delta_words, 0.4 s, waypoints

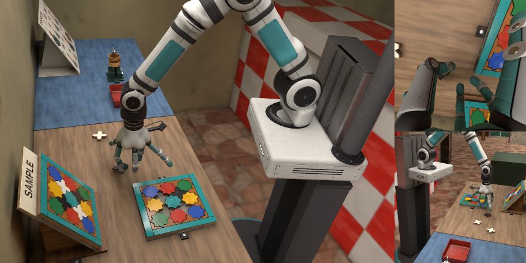R -130 743 824, 0 100 -1, -39 0 -92, 43, tips 0 -30 147, 112 -37 129, 17 24 147, -17 24 146, -111 -36 131. Base. Camera 814, 6 58 81, 99 -10 0

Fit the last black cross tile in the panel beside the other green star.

R left 55 down 18 away 30 ccw 1t500500500i499500500m500499499r500500500l498499498
